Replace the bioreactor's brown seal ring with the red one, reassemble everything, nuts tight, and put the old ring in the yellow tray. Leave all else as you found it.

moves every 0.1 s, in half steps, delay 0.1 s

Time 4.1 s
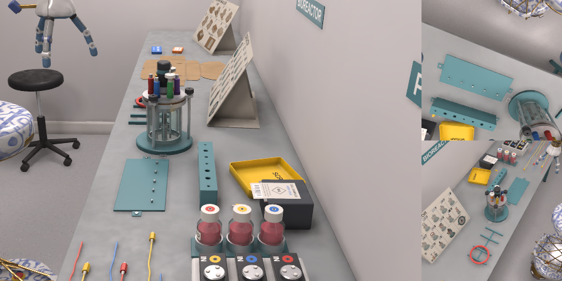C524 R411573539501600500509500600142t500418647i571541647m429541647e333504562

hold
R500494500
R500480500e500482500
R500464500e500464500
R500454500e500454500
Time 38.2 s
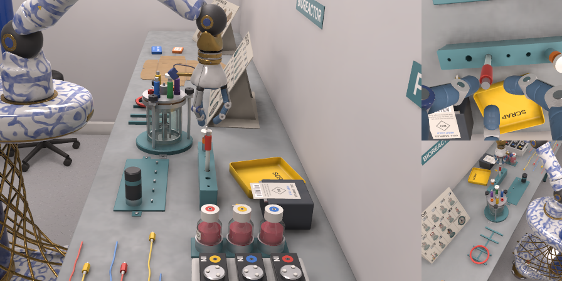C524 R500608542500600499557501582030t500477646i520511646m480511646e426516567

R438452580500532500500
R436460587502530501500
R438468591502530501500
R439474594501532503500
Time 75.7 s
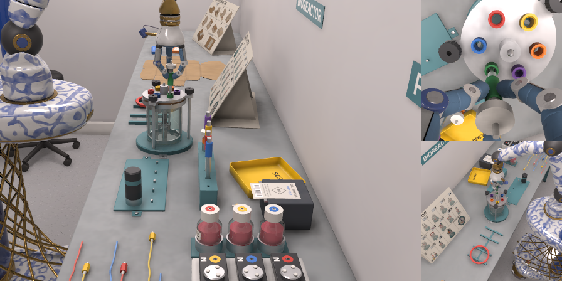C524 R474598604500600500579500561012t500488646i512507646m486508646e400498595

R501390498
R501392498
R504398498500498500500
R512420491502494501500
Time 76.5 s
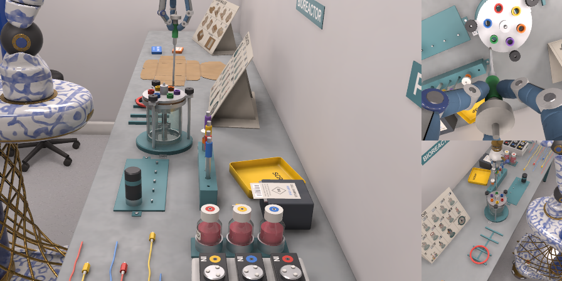C524 R480568599500600500573500568012t500488646i512507646m486508646e401498592

R561572445500476500500
R561578445500476500500
R561580445499476497500
R554580449499476497500
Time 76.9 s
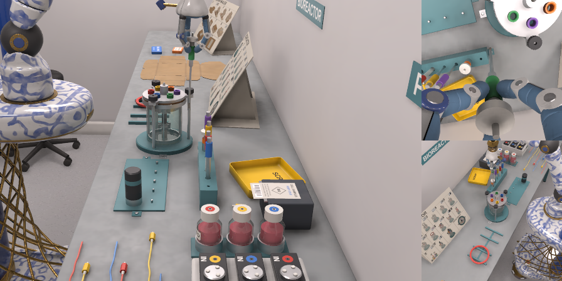C524 R493584588499600500560500580012t500488646i512507646m486508646e416505590

R547580456501476498500
R532570470500482500500
R516554484498488499500
R506528494499494497500
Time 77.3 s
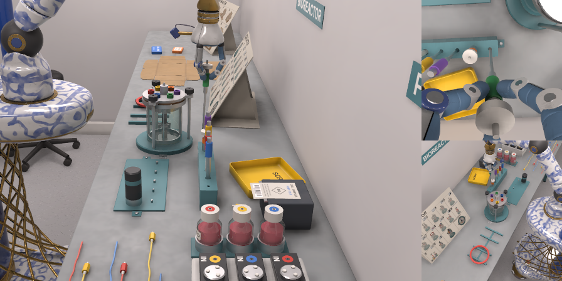C524 R502599580499600500548500588012t500488646i512507646m486508646e425512588

hold
hold
hold
R499500502
R498504499
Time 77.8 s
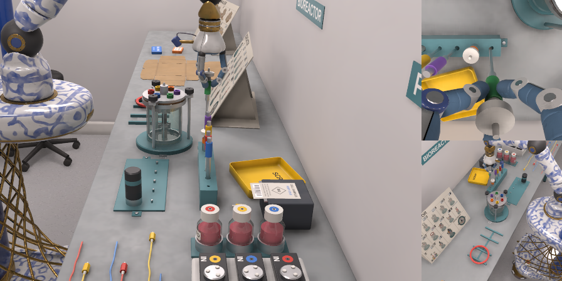C524 R502601579500600500546500589012t500488646i512507646m486508646e426512587

R498508499501500498500
R498510499504500498500
R500510500504500498500
R500510500i482488489m519491489e502502504
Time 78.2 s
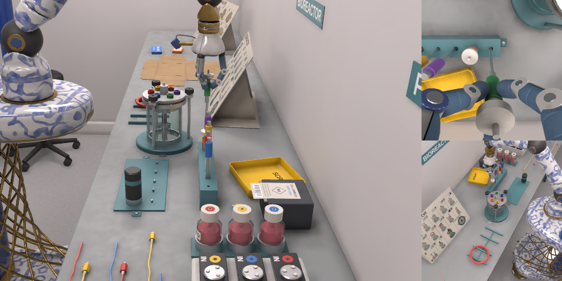C524 R502603579501600502546498589012t500488646i512507646m486508646e425512587

R500510500e503502507
R500510500e503502502
R500508500e503502499
R500504500e500502500
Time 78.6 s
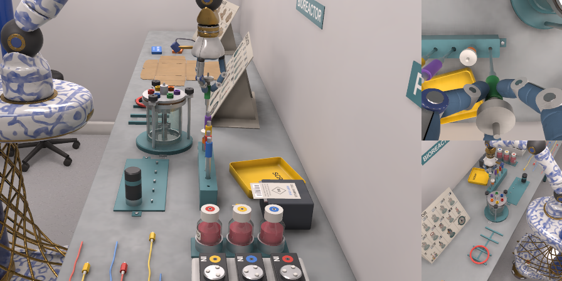C524 R502605579501600502546497589012t500489646i513507646m487508646e426513587

hold
hold
hold
R500518500
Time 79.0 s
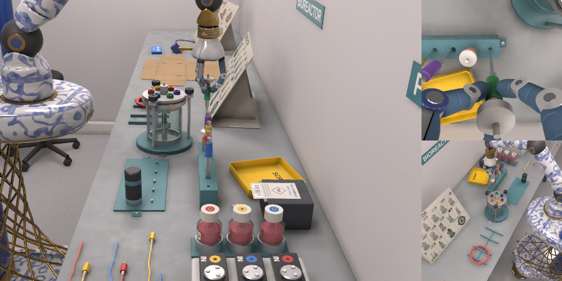C524 R502606579501600502546497589012t500489646i513507646m487508646e426513587

R498538499
R498548499
R498548499501500498500
R500538500
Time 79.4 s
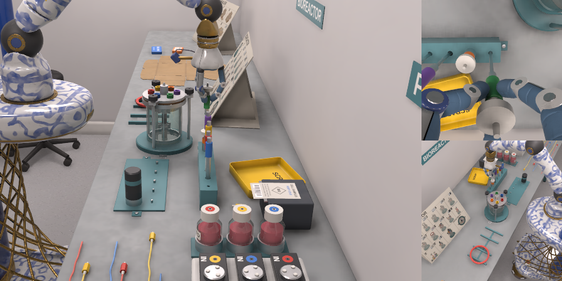C524 R502615579502600503546497589012t500489646i513507646m487508646e429516587

R500524500
R500512500
hold
Ri481489488m518489489
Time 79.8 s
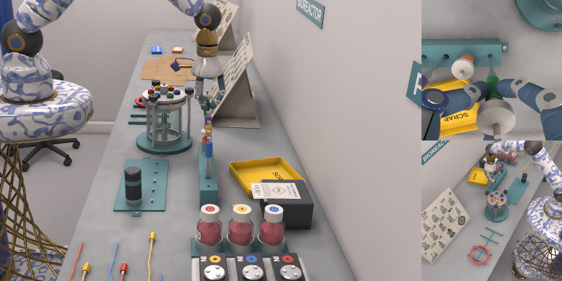C524 R502618579502600503546497589012t500489646i513507646m487508646e430517587

hold
Rt500511494i485491491m514492492
Rt500504499i495497498m505497498
Rt500499500i501500500m500501500
Rt500499500m499501500
Rt500498500i501501500m499501500
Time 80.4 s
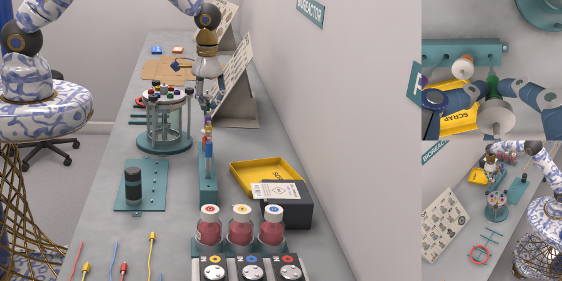C524 R502618579502600503546497589015t500487646i514508647m485509646e430517587

Rt500498500i502501500m498501500
Rt500492500i505503500m495503500
Rt500487500i510506500m490506500
Ri508505500m492504500
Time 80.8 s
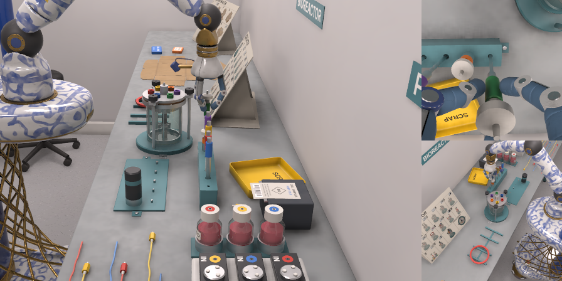C524 R502619579502600503546497589027t500479647i519510646m481512646e430517587

Rt500493500m495502500
hold
hold
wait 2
R500476500t500504500i496498500m504498500
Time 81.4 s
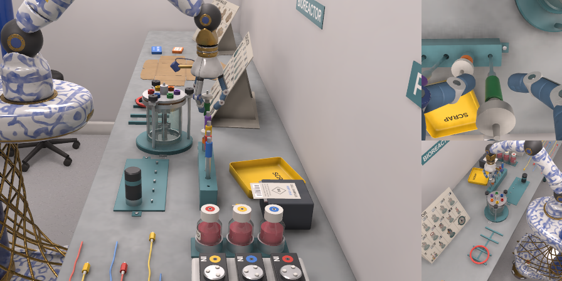C524 R502618579502600503546497589040t500472647i524514647m476514646e430517587

R500450500500502500500t500504499i495497499m505497499
R498430499500510500500t500502500i499499500m501500500
R498422499499526502500t500502499i497499499m502499499
R495426501499560502500t500508497i490495496m509495496
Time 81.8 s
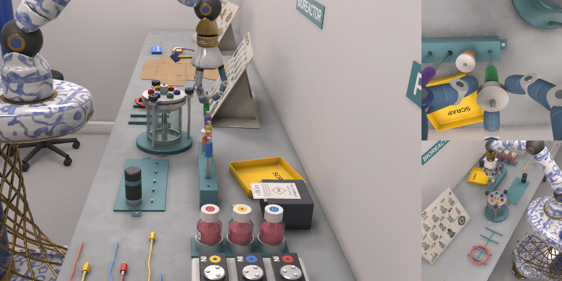C524 R502607579502600503551497586033t500476646i521512646m479512646e426512588

R487436506500592500500t500514494i483490491m517490492
R478442510500606500500t500498501i502501501m498501501
R469446512500610500500m493504504e463476534
R461454514499610502500
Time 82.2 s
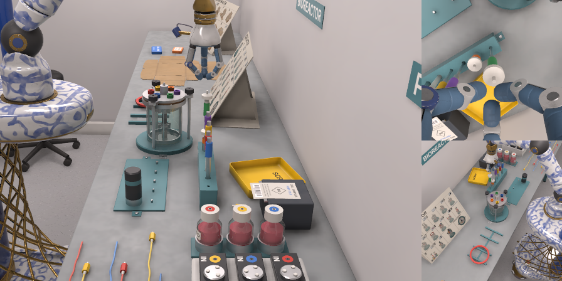C524 R498594581503600501593497536016t500482644i513507643m487508643e418507593

R454462519499610502500
R448470520499612502500i502501501
R445478521500612500500
R444488520500610500500
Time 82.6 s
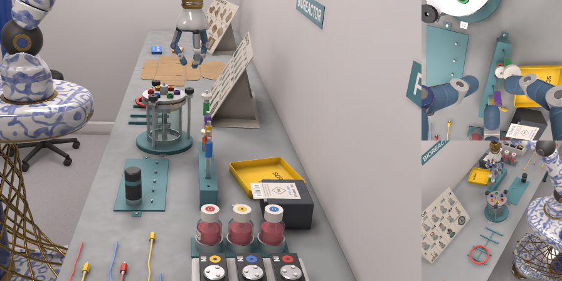C524 R488586584502600499590497457031t500476646i520512646m480512646e408502598

R441496521499610502500
R443506522501610503500
R444514523502612501500
R446526519500612500500
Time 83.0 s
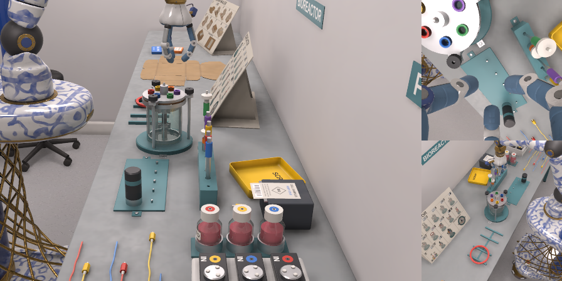C524 R476586589501600499531498405031t500476646i521512647m480512646e398498599

R450534517500610500500
R458544515500610500500e483496513
R467550513500612500500e492502521
R472554511500610500500e502506527
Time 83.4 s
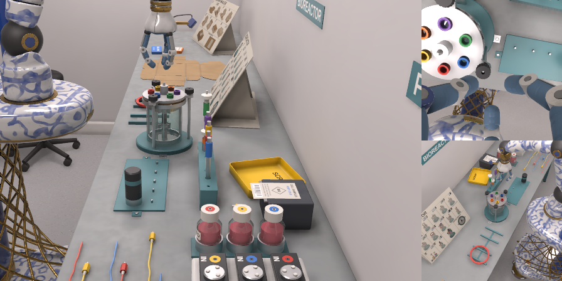C524 R466594592500600499452499412032t500476646i521512647m480512646e393497601

R479558508500610500500
R485560505498610499500
R491560504498606499500
R493552500499588497500
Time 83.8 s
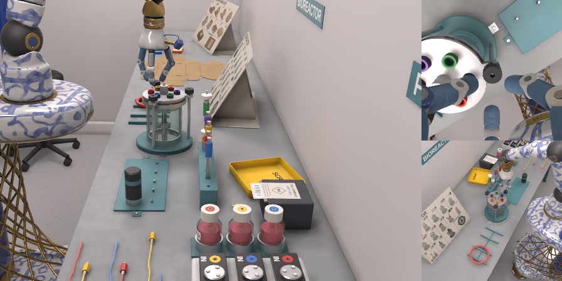C524 R462607594499600500403499474032t500476646i521512647m480512646e397500609

R496542500501566498500e521522538
R498524499500534500500
R500508500500510500500
hold
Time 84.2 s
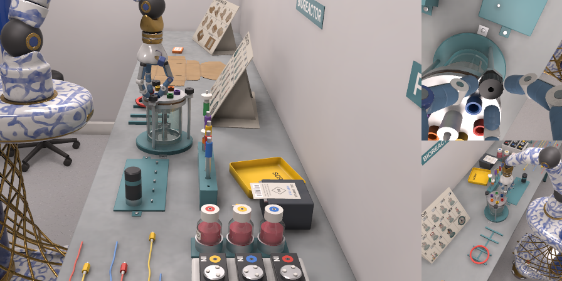C524 R461615594499600500401499514032t500476646i521512647m480512646e400503615

R500498500500500500500
hold
hold
R501506498500510500500e506508517
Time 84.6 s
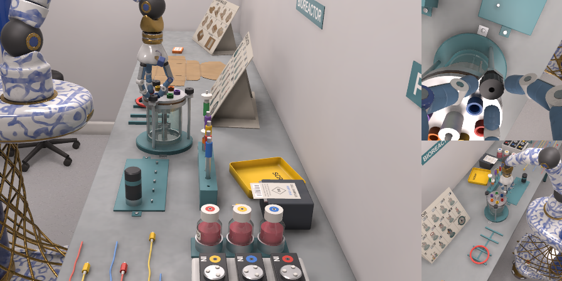C524 R462615594500600500401500514032t500476646i521512647m480512646e400503615

R501512498500518500500e510516530
R501510498500514500500e507512523
hold
hold
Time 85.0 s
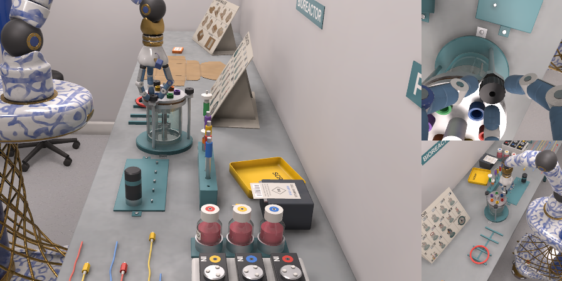C524 R462616594500600500403500523032t500476646i521512647m480512646e402505619

hold
R501502503t500502500i498499500m502499500
R499504502t500504500i496498500m504498500e503506511
R500506500t500504500i496498500e504510516
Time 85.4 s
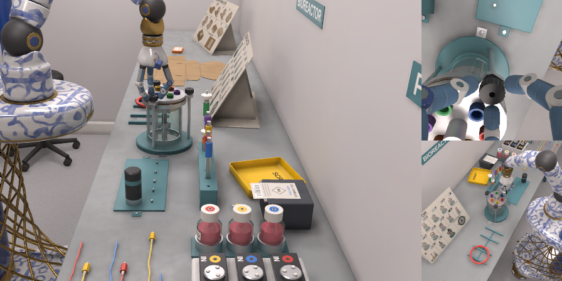C524 R462617594500600500403500523030t500477646i520511647m480511647e402506620

R500506500t500504500i496498500m504497500e504510516
R502504501t500504500i499500500m504497500
Rt500499500i499499499m501499499
Rt500506497i490494495m509495495
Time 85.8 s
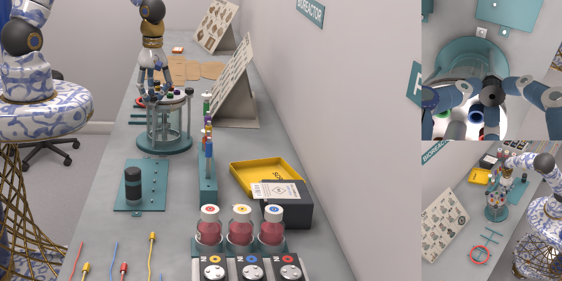C524 R462618594500600500403499523024t500481647i518511647m484510647e403507622

R500502500500498500500t500513494i481489490m517490490
R500500500500488500500t500518491i476486485m522487486
R500500500500478500500t500516492i477487486m521488487
R500500500500468500500
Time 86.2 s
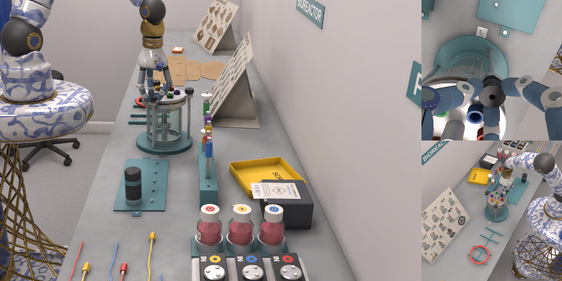C524 R462618594499600500401499515020t500482646i516510646m484508646e403507621

R502498501500462500500
R502500501500460500500i480485487m523491487
R501500503500460500500t500516492i481483487
R501498503500458500500i483481487m525494487
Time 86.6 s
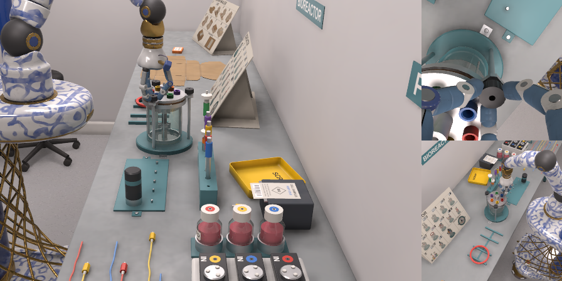C524 R462618594499600500401499487020t500482646i513513646m483505645e402505618

R500498500500458500500
R500500500500458500500i484478486m525497487
R501500498502458501500i485476486m525499488
R501498498502458501500i486474486m525501488e501490475
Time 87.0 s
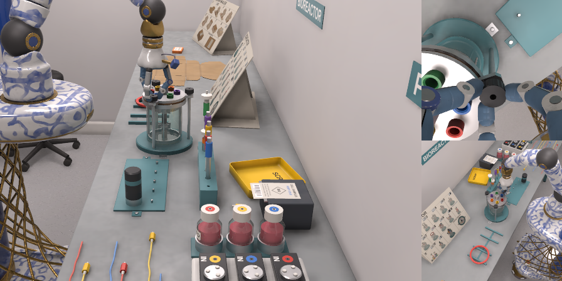C524 R462618594499600500409499458020t500482646i512515646m483502645e402504615

R501498498501462498500i487473486m526503488
R501500498501476498500
R503498499500490500500i487472486m526504488
hold
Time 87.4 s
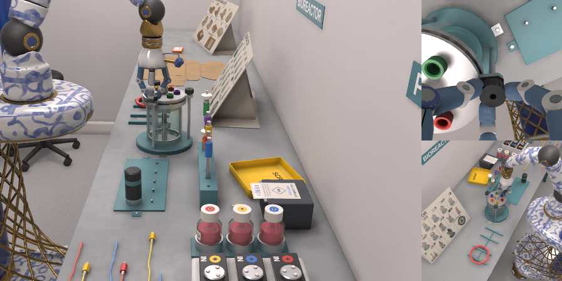C524 R461618594500600500419500442020t500482645i516512646m486506645e402502612

R504500498
R505500496500496500500t500515493i481478486m520498490
R506500494500472500500t500513493i481480486m517498491
R506500494501444498500t500513494i482481488m515499493
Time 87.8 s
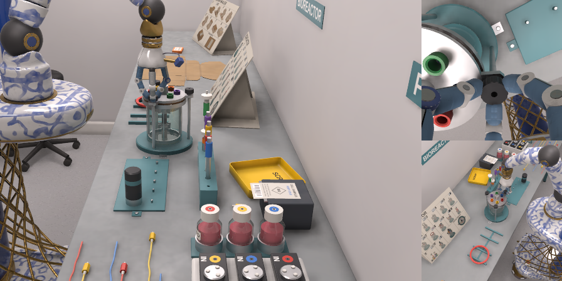C524 R461618595499600499424499435020t500483645i520509647m489509645e402502611

R508500495501416498500t500512494
R508500495502394501500i483481488m514499493
R508500498502384501500t500511495i483482489m514499494
R508500498503382499500m513499494
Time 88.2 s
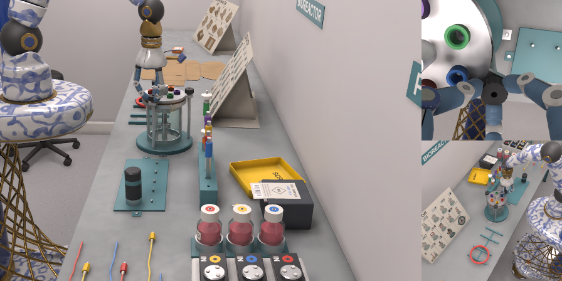C524 R461618594499600499485499401021t500483645i520509647m488510645e402500605

R510500499503382499500
R509500501502382501500
R510500503500382500500
R509500505500382500500i484483489m513500494
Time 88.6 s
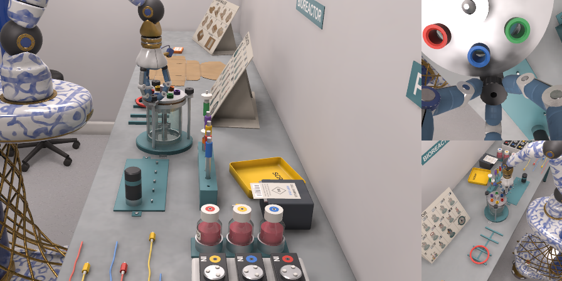C524 R461618593500600499566500425021t500482646i519509647m487509645e402499599

R508500507502382501500
R506500506502382501500
R505500508502382501500m512500495
R502500508502382501500
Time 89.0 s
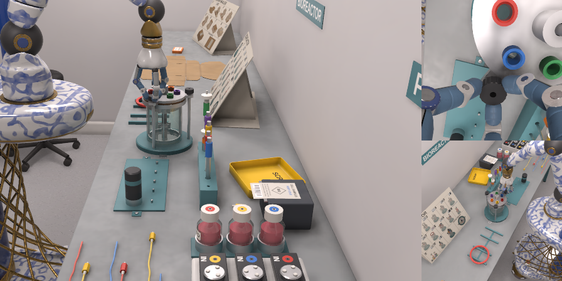C524 R462617593500600499600500501021t500481646i519509647m487509645e403499595

R502500508502382501500
R499500509502382501500i484484489m511500495e501500491
R498500508501382503500i485484490m509498496
R497500505501382503500t501513494m506495497
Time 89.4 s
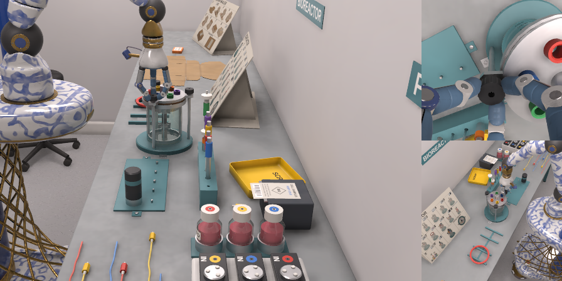C524 R462617594500600500564500577021t500480646i517509646m490512645e403499592

R495500504502382501500t501513494
R496500502502382501500
R496500502502382501500t501514493m505495497
R496500500502382501500
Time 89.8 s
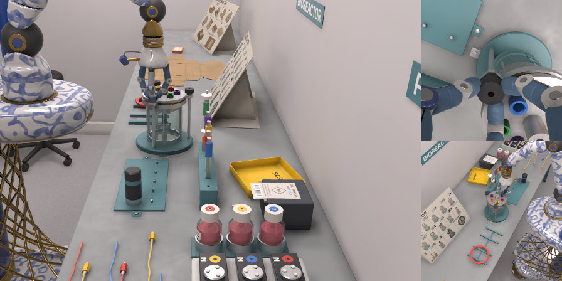C524 R462617594500600500483500599021t500480646i517509646m490511645e403499588

R497500498500382500500t501514493i485485490m504494497
R498500499500382500500
R499500497499384502500
R501500498501388503500t501514494m504494498
